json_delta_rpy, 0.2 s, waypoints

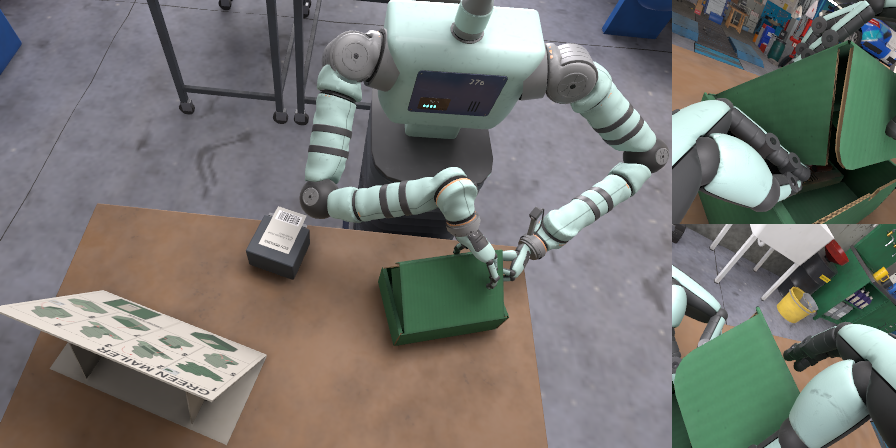R 427 58 155, 6 6 -100, 73 68 8, 81, tips 13 -8 103, 18 89 104, 3 90 105. L 394 98 91, -3 -96 -28, -100 4 -1, 0, tips 10 -36 102, 19 -37 104, 3 -43 106. Base. Camera 867 -256 1023, -52 1 -86, -5 100 4

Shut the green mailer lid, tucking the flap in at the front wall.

{"right": {"position": {"x": 6.7, "y": 0.7, "z": -6.5}, "rotation": {"roll": 0.6, "pitch": -1.0, "yaw": -0.3}, "thumb": {"thumb_x": -0.8, "thumb_y": 2.7, "thumb_z": 1.1}, "index": {"index_x": 0.3, "index_y": 0.0, "index_z": 0.1}, "middle": {"middle_x": -0.1, "middle_y": -0.1, "middle_z": 0.9}}, "left": {"position": {"x": -1.4, "y": 8.3, "z": -1.4}, "rotation": {"roll": -0.7, "pitch": 0.8, "yaw": 0.0}, "thumb": {"thumb_x": 1.2, "thumb_y": -0.9, "thumb_z": -0.6}, "index": {"index_x": 1.4, "index_y": -4.0, "index_z": 1.0}, "middle": {"middle_x": -0.1, "middle_y": 1.6, "middle_z": -0.9}}, "base": {"forward": -0.1, "left": 0.0, "turn_left": 0.0}}
